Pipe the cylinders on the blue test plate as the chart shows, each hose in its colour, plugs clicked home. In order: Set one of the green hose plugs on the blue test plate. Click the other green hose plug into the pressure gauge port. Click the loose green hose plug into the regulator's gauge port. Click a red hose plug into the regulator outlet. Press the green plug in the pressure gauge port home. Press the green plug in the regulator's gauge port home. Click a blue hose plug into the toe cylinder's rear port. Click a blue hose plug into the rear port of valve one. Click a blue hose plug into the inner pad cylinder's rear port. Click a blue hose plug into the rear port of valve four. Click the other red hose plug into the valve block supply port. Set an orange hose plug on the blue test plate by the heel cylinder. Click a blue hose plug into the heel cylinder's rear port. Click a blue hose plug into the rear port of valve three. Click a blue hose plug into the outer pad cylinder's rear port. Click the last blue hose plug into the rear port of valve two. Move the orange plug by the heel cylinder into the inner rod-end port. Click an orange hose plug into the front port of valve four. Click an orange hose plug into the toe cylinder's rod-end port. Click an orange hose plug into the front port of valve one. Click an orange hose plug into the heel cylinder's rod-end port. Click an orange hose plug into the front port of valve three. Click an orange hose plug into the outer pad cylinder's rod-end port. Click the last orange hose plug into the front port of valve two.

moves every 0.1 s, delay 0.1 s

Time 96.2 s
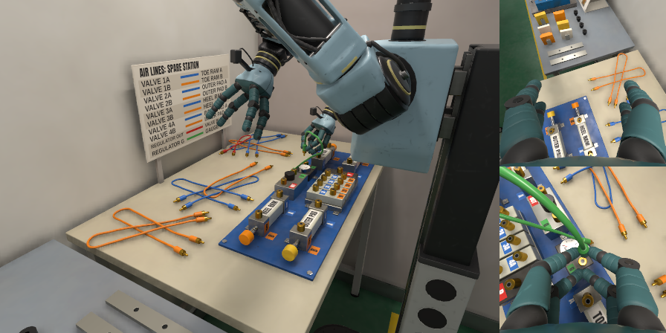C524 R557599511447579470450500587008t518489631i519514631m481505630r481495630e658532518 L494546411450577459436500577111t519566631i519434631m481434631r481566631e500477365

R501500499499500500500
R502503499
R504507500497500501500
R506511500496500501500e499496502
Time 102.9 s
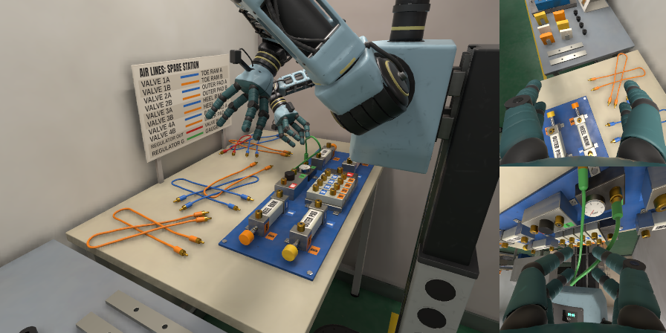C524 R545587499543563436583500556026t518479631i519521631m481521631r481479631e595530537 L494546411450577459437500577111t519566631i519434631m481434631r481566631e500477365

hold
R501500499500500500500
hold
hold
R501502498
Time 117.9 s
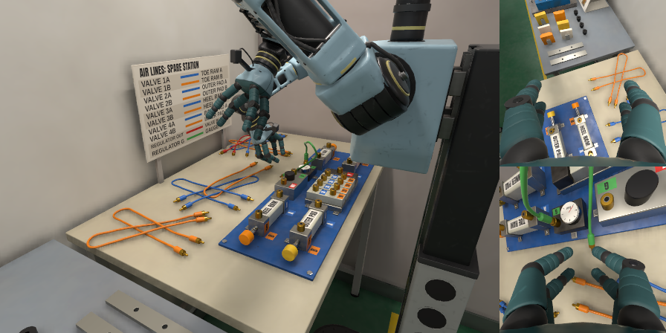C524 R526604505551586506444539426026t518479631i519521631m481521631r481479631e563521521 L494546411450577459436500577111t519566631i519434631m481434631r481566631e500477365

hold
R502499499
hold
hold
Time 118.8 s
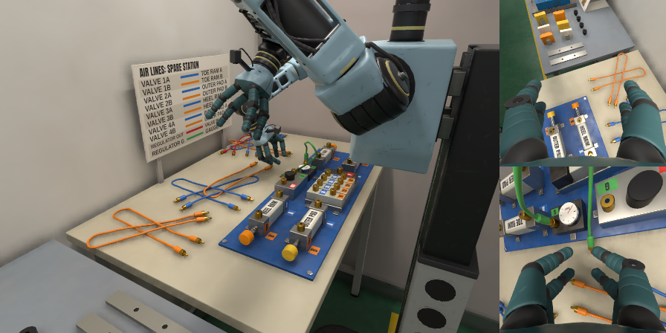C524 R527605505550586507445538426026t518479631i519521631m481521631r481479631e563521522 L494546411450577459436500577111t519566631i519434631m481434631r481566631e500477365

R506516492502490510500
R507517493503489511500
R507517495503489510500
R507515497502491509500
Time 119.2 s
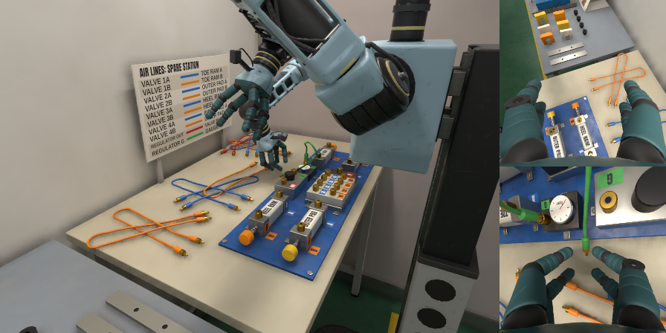C524 R528610503540590515450535421026t518479631i519521631m481521631r481479631e565521523 L494546411450577459436500577111t519566631i519434631m481434631r481566631e500477365

R506513499502493507500
R505510500501495505500
R503507500
hold
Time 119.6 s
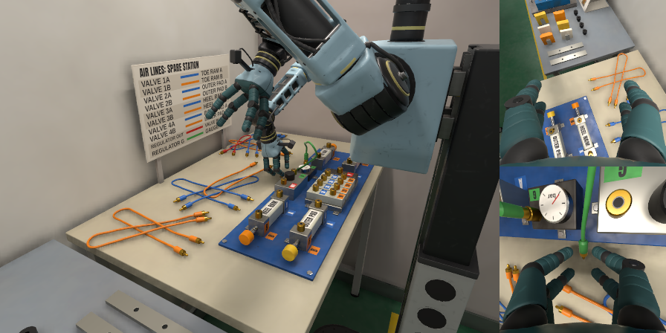C524 R529615502531593520454533418026t518479631i519521631m481521631r481479631e566521524 L494546411450577459436500577111t519566631i519434631m481434631r481566631e500477365

hold
hold
hold
R501499499500499501500
R502499499501498503500
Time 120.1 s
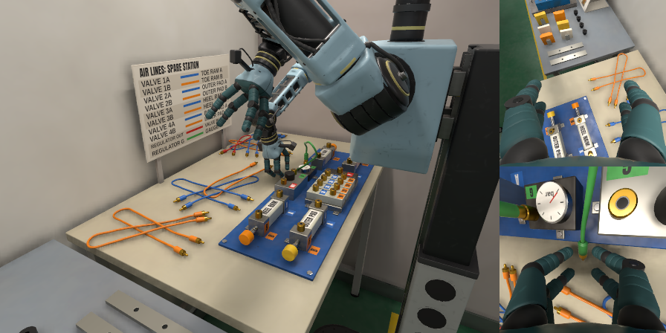C524 R530616502530593521455533417026t518479631i519521631m481521631r481479631e567521524 L494546411450577459436500577111t519566631i519434631m481434631r481566631e500477365

R502498498502495505500e505502504
R503498497503493507500
R503498497503492508500e512505509
R503498497503492508500e511507508
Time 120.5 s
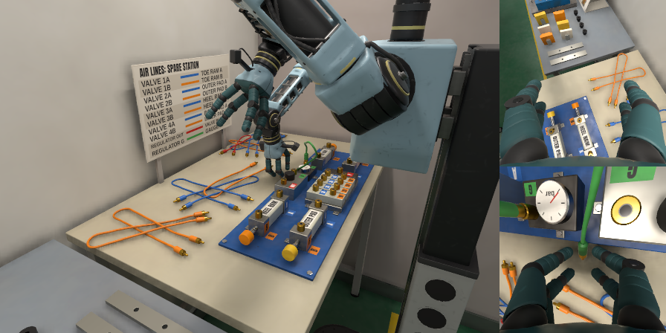C524 R530616502523594524458532415026t518479631i519521631m481521631r481479631e568521525 L494546411450577459436500577111t519566631i519434631m481434631r481566631e500477365

R503498498502493507500e511510508
R502498498502495505500
R502499499
hold
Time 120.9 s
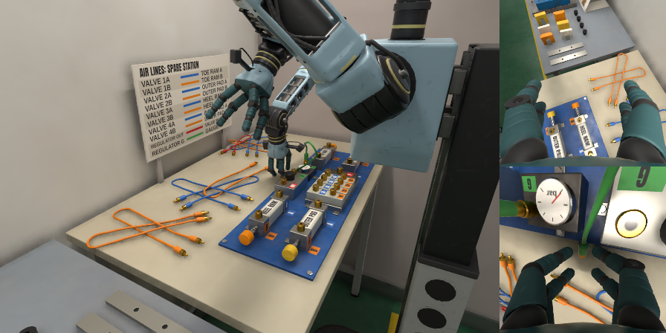C524 R530616501514595528462531413026t518479631i519521631m481521631r481479631e572523528 L494546411450577459436500577111t519566631i519434631m481434631r481566631e500477365

hold
hold
R503500498503494507500t500505500i500494500m500495500r500506500e511509506 Le501500500
R504499498505490513500e518514510
R505499497505490513500t500505500r500506500e520515511
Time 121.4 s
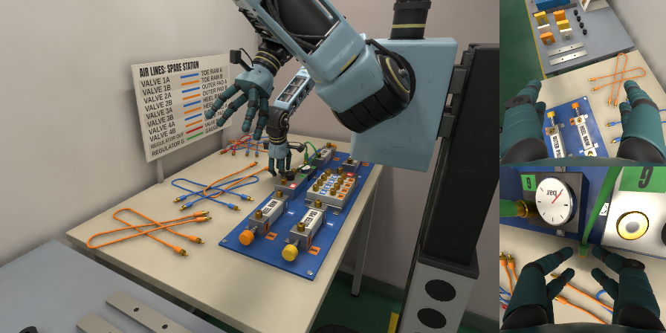C524 R530616501512595529463532413024t518480631i519520631m481520631r481480631e573524529 L494546411450577459436500577111t519566631i519434631m481434631r481566631e500476365

Rt500505500i500494500m500495500r500506500e514513507
Rt500505500i500494500m500496500r500506500
Rt500505500i500494500m500496500r500506500e505509502
Rt500505500i500494500m500495500r500506500
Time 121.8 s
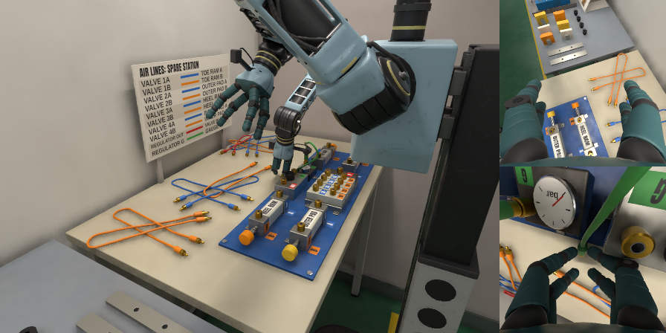C524 R531615501498594534467531411011t518486631i519513631m481514631r481487631e578528532 L494546411450577459436500577111t519566631i519434631m481434631r481566631e500477365

R501500500t500505500i500494500r500506500e504509501
Rt500505500i500494500m500495500r500505500e504509501
Rt500505500m500495500
Rm500495500
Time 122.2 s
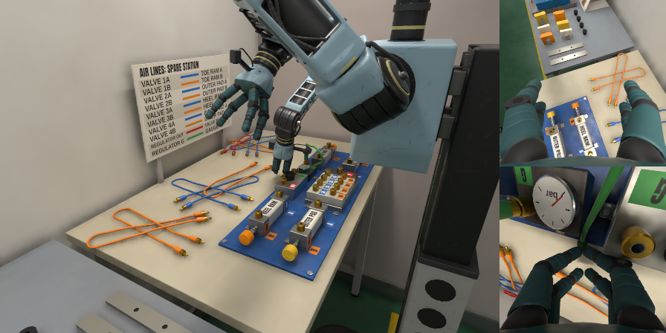C524 R531615501499594534467531411000t518492631i519507632m481510631r481494631e580531532 L494546411450577459436500577111t519566631i519434631m481434631r481566631e500477365

R500499499t501502499i500497498m500499499r500502499
R501494499t501511494i500482490m500485492r500517491
R501489499t500516491i500475485m500478487r500524486
R501485499t500517491i500474484m500476486r500525485
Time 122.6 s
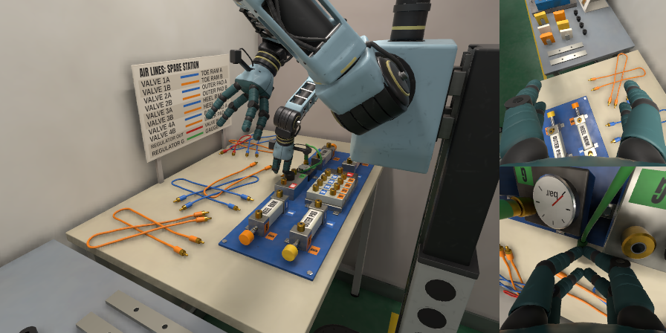C524 R531615501498594534467531411000t519494631i519506632m481508631r481495631e580531532 L494546411450577459436500577111t519566631i519434631m481434631r481566631e500477365

R501485499t500517491i500474484m500476486r500525484
R501488500t500520489i500470480m500471482r500529480
Rt500523486i500466475m500468477r500532475
Rt500525484i500462470m500464473r500536471
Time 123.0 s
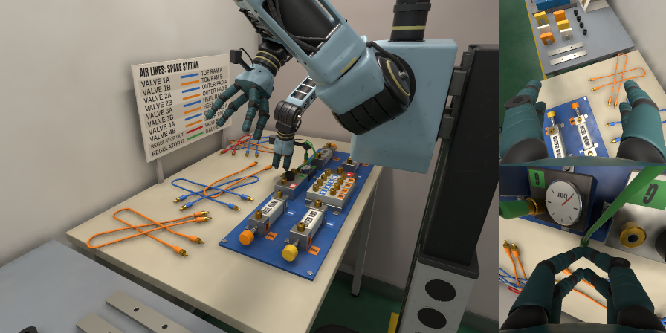C524 R531611501498594534467531411000t519495630i519505631m481507630r481497631e581529533 L494546411450577459436500577111t519566631i519434631m481434631r481566631e500477365

Rt500527481i500459465m500461468r500539466
Rt500530478i500457460m500459463r500541461
Rt500528479i500458462m500461465r500540463
Rt500524482i500463467m500465470r500535468
Rt500507493i500481486m500483487r500516486
Rt500487500i500508498m500508499r500490498
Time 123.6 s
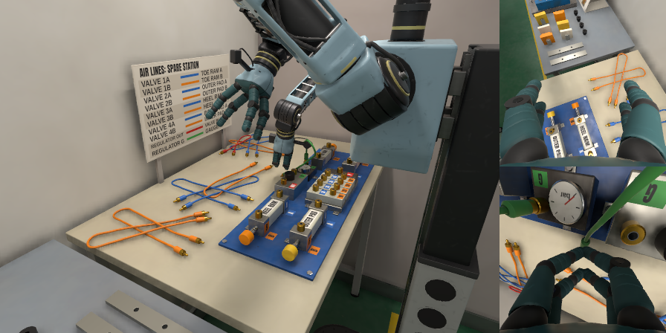C524 R531610501498594534467531411000t519496629i519505631m481506630r481497631e581529533 L494546411450577459436500577111t519566631i519434631m481434631r481566631e500477365

Rt500480502i500520501m500519502r500479501
hold
Ri500515502m500514502r500486502
Rt500497500i500506500m500505500
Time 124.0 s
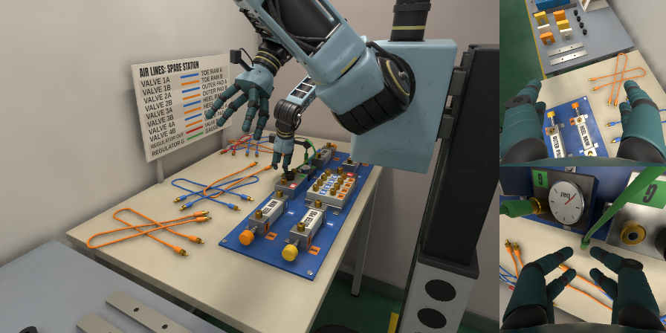C524 R531610501498594534467531411027t519478631i519520631m481521631r481480631e581529533 L494546411450577459436500577111t519566631i519434631m481434631r481566631e500477365

Ri500501500m500501500r500499500
Rt500501500
R500500499t500501500i500499500m500499500r500501500
Rt500502500i500499500
Ri500499500m500499500r500501500
Rm500499500r500501500
Ri500499500m500499500
Rt500501500i500499500m500499500r500501500
Rm500499500
hold
R501502500500502500500
R501505500499504500500
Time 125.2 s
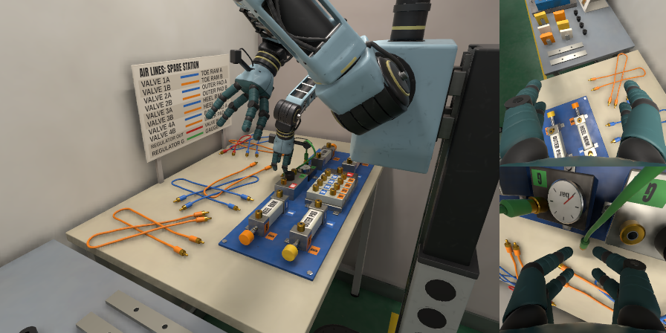C524 R531610501498594534467531411026t519479631i519522631m481522631r481478631e581529533 L494546411450577459436500577111t519566631i519434631m481434631r481566631e500477365

R501509502499507500500
R501512503498511499500
R502514505498513499500
R502515505497513499500
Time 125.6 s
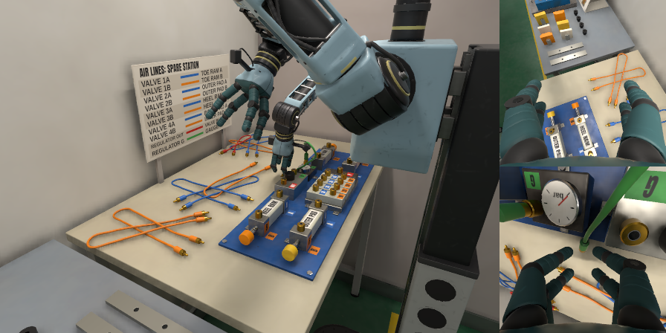C524 R531613502501594533461531413026t519479631i519521631m481521631r481478631e581531533 L494546411450577459436500577111t519566631i519434631m481434631r481566631e500477365

R502512505498510500500
R501508503
R501504502499503500500
hold
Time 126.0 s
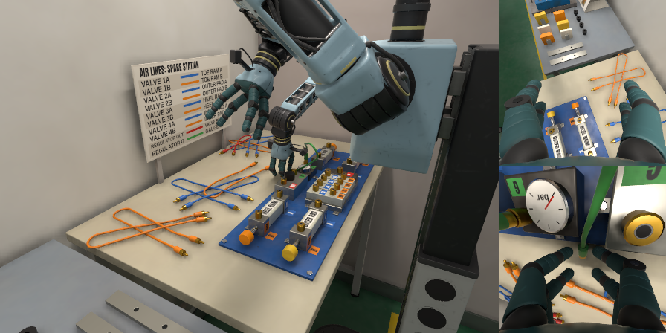C524 R532617503506595530451529418026t519479631i519521631m481521631r481478631e581533533 L494546411450577459436500577111t519566631i519434631m481434631r481566631e500477365

R501500500500501500500
hold
hold
hold
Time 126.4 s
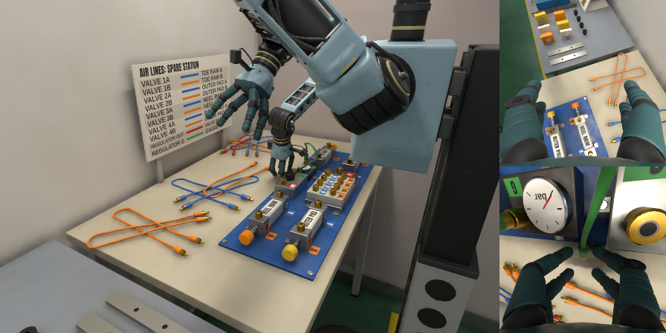C524 R532618504506595529449529419026t519479631i519521631m481521631r481478631e581534533 L494546411450577459436500577111t519566631i519434631m481434631r481566631e500477365

hold
hold
R502500498503499505500t500504500i500495500m500495500r500504500e505507501
R503500497505499509500e517525502
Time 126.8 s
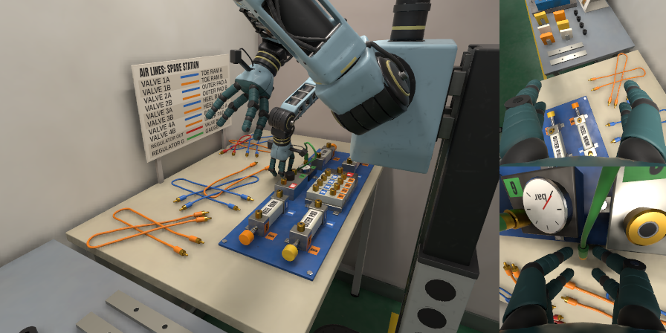C524 R532618504506595530449529419026t519479631i519521631m481521631r481478631e581534533 L494546411450577459436500577111t519566631i519434631m481434631r481566631e500477365

R503500497505499509500t500504500i500495500r500504500
R503500499t500504500i500495500m500495500r500504500
Rt500504500i500495500m500496500r500504500
Rt500504500i500495500m500496500r500504500
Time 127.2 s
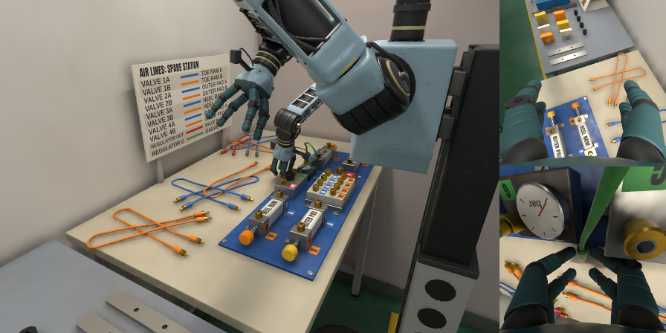C524 R532618503498594534448528419017t519484631i519516631m481516631r481483631e586540533 L494546411450577459436500577111t519566631i519434631m481434631r481566631e500477365

Rt500505500i500495500m500495500r500504500
Rt500499500i500500499r500504500
Ri500500499m500496500r500504500
Rm500495500r500504500
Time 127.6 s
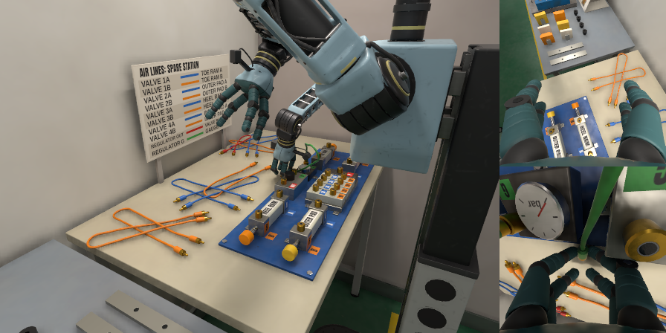C524 R532618503498594534448528419012t519486632i519514632m481511631r481487631e586540533 L494546411450577459436500577111t519566631i519434631m481434631r481566631e500477365

Rr500504500
R501498499m500495500r500504500
R501493499r500502500
R501486500t500513495i500481492m500483491r500517491
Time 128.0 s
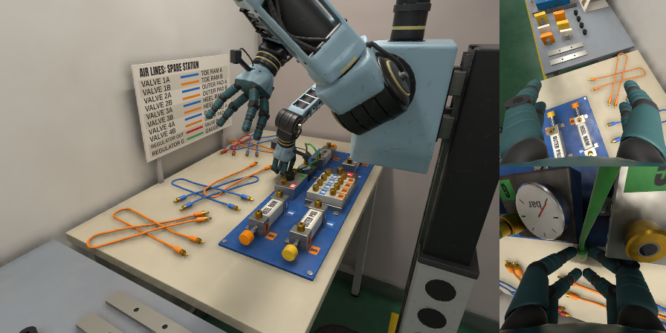C524 R532618503498594534448528419014t519484631i519514631m481507631r481491631e586540533 L494546411450577459436500577111t519566631i519434631m481434631r481566631e500477365

R500481500t500525487i500464478m500467475r500533476
R500480499t500533478i500456463m500459460r500542461
R500485499t500531480i500457464m500460462r500541463
hold
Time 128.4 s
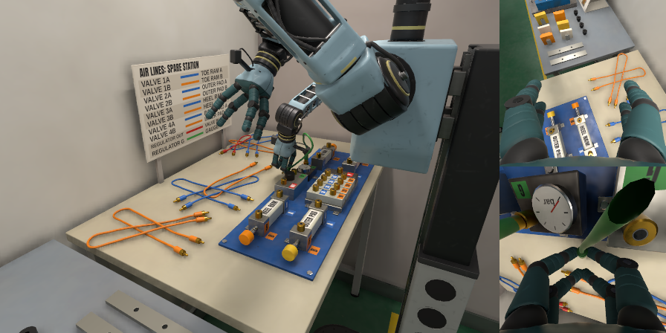C524 R532613503497594534448528419008t519488630i519512630m481503630r481494630e587538534 L494546411450577459436500577111t519566631i519434631m481434631r481566631e500477365

hold
hold
hold
R501497499
R501492499500501500500
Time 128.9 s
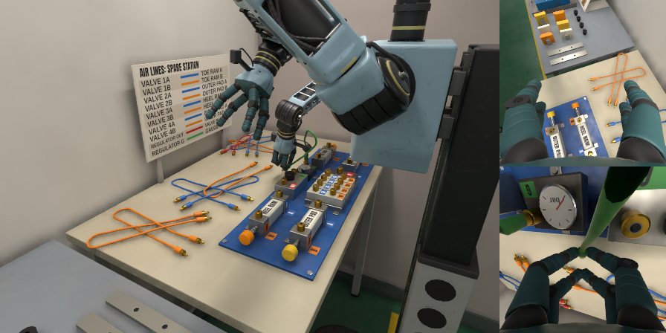C524 R532611503498594534448528419008t519488629i519512630m481503630r481494630e587537534 L494546411450577459436500577111t519566631i519434631m481434631r481566631e500477365

R501480497498501498500
R501467495495502495500
R501455494488504489500
R501449493481506483500
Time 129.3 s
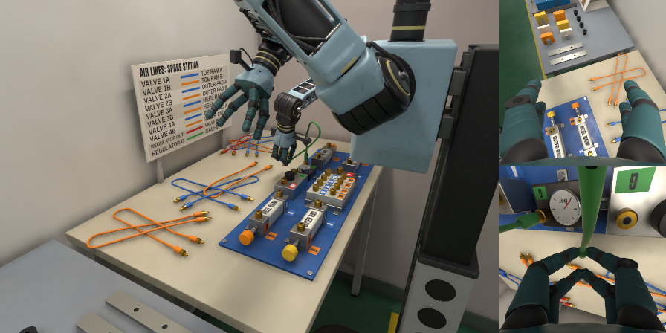C524 R532604502501595531447527419008t519488629i519512630m481503630r481494630e587535535 L494546411450577459436500577111t519566631i519434631m481434631r481566631e500477365

R501447492475509479500
R502449491471510478500
R503451489469511477500e492489498
R504456485469512477500e489483497
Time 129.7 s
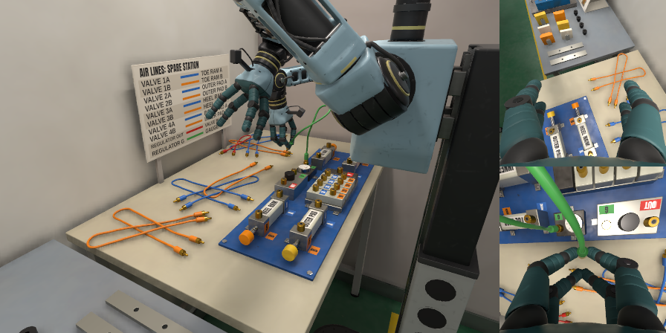C524 R533587500524597503444517419008t519488629i519512630m481503630r481494630e587530535 L494546411450577459436500577111t519566631i519434631m481434631r481566631e500477365

R506469478469513477500e488481497
R508489472470514478500t500529482i500457463e488490496
R508518474473514480500
R506542481477513484500
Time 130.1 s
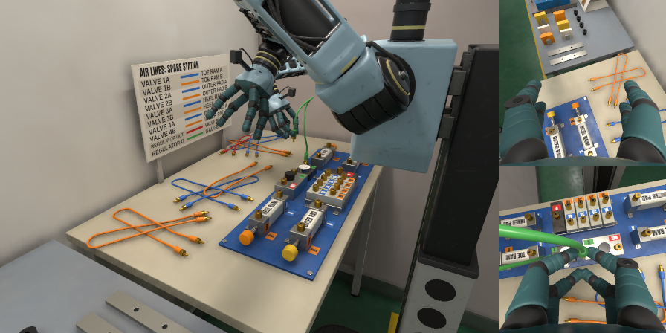C524 R536579492545583467436505424008t519488629i519512630m481503630r481494630e584525534 L494546411450577459436500577111t519566631i519434631m481434631r481566631e500477365

R505550489484509489500
R503544494
R502529497
R501516498
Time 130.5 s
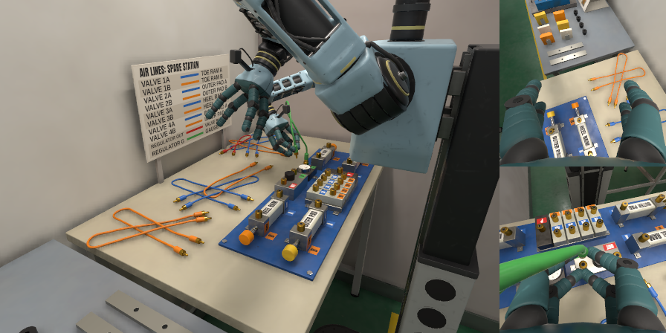C524 R537593488551569449429500430008t519488629i519512630m481503630r481494630e581534533 L494546411450577459436500577111t519566631i519434631m481434631r481566631e500477365

R501507498
hold
hold
R501500500
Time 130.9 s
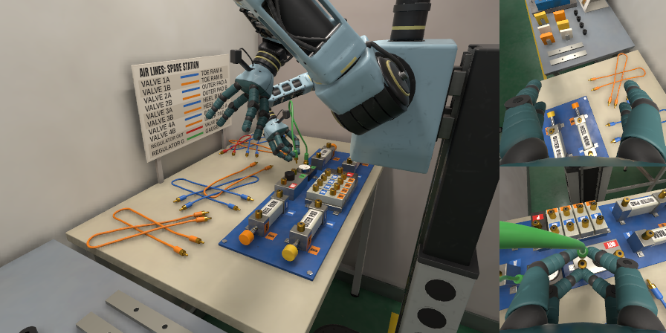C524 R537596487551569449429500430008t519488629i519512630m481503630r481494630e581535532 L494546411450577459436500577111t519566631i519434631m481434631r481566631e500477365

hold
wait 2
R501500499501500501500
R500502499502500502500
R500504500504500505500
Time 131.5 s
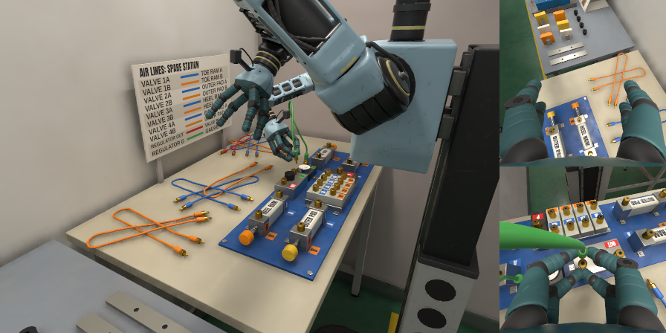C524 R537596488550570449429500430008t519488629i519512630m481503630r481494630e581535532 L494546411450577459436500577111t519566631i519434631m481434631r481566631e500477365

R500505500506500508500
R500505500508500510500
R500505500508500510500
R500505500507500508500
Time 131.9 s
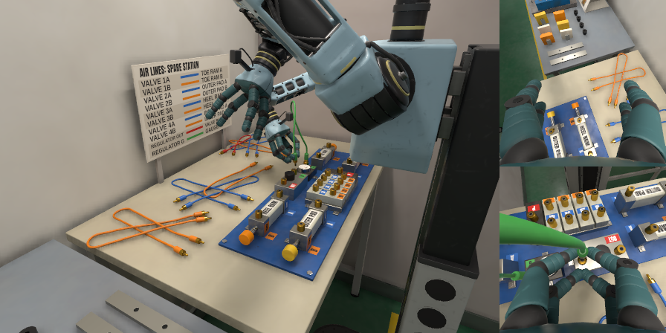C524 R537598488544577454429499430008t519488629i519512630m481503630r481494630e583534533 L494546411450577459436500577111t519566631i519434631m481434631r481566631e500477365

R500504500505500506500
Rt500529483i500457462
hold
hold
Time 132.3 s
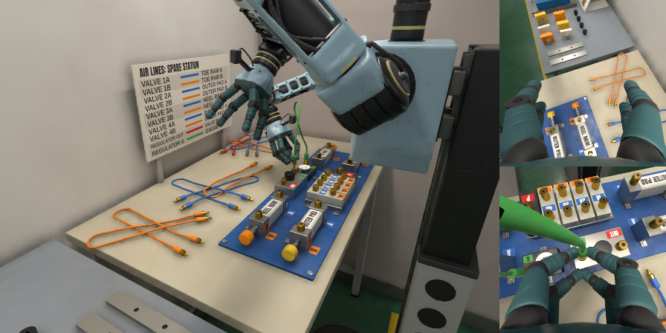C524 R536600488539582458429498430008t519488629i519512630m481503630r481494630e585533534 L494546411450577459436500577111t519566631i519434631m481434631r481566631e500477365

hold
R501500499498500498500
R501501499496500496500
R501502499495500494500
R501502499495500494500
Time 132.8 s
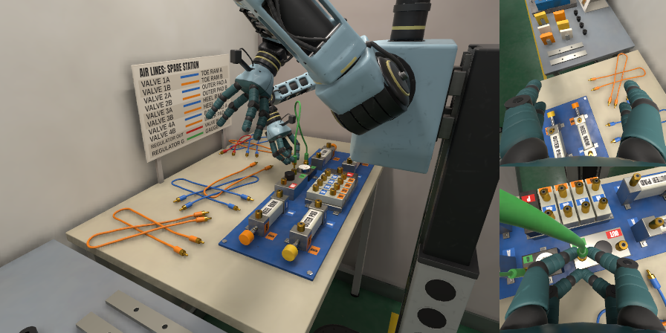C524 R537600488540581457429498430008t519488630i519512630m481503630r481494630e585534534 L494546411450577459436500577111t519566631i519434631m481434631r481566631e500477365

R501502499497500495500
R501502498
R501503499
R501504499
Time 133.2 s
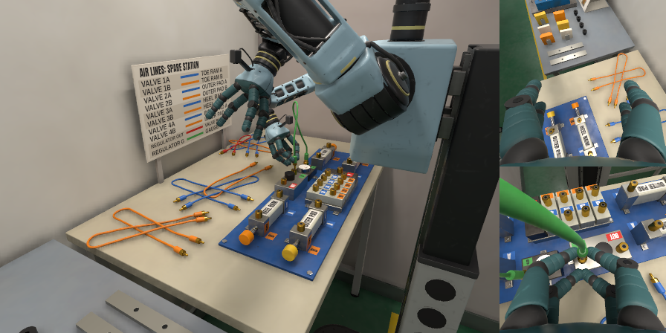C524 R537600488545576453429499430008t519488630i519512630m481503630r481494630e583535533 L494546411450577459436500577111t519566631i519434631m481434631r481566631e500477365

R501504499
R501504499
hold
hold
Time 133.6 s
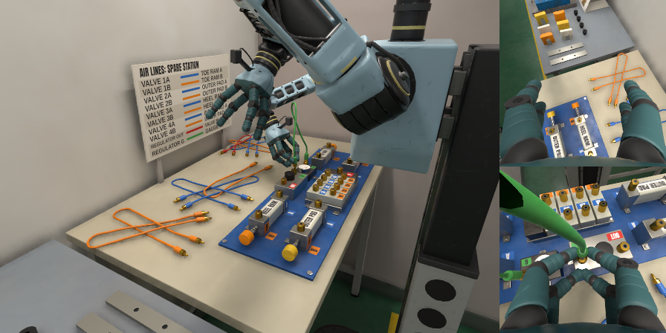C524 R537601488545576453429499430007t519488629i519511630m481503630r481494630e582536533 L494546410450577459436500577111t519566631i519434631m481434631r481566631e500477365

R501500499
R502497499
R503491498
R504486496
R505485495
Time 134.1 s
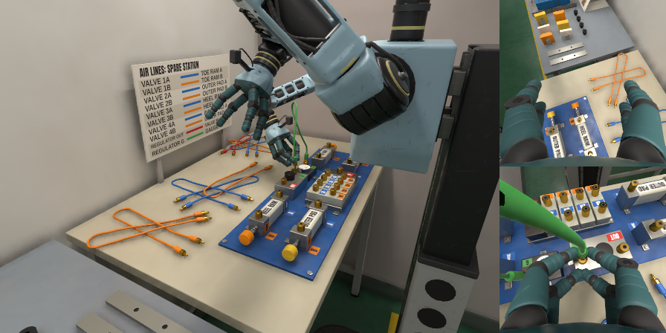C524 R537600488545576453429499430007t519488630i519511630m481503630r481494630e583536533 L494546411450577459436500577111t519566631i519434631m481434631r481566631e500477365

R505488495
R504493496
hold
hold
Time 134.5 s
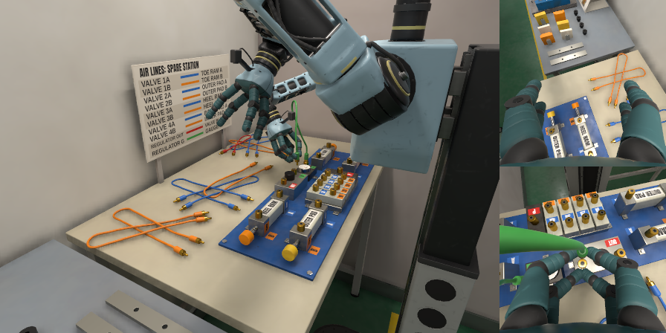C524 R538597486545577454429499430007t519488630i519511630m481503630r481494630e584534534 L494546411450577459436500577111t519566631i519434631m481434631r481566631e500477365

hold
hold
R499502500502500502500
R497505502503500504500
R496507504505500506500
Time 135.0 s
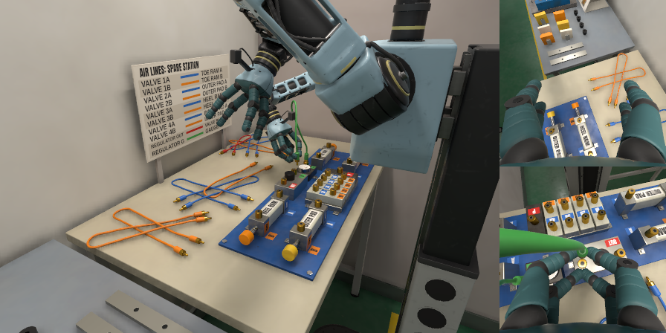C524 R538597487544577454429499430007t519488630i519511630m481503630r481494630e584534534 L494546411450577459436500577111t519566631i519434631m481434631r481566631e500477365

R496508504505500506500
R497506503
R499505501
R500504500501500501500
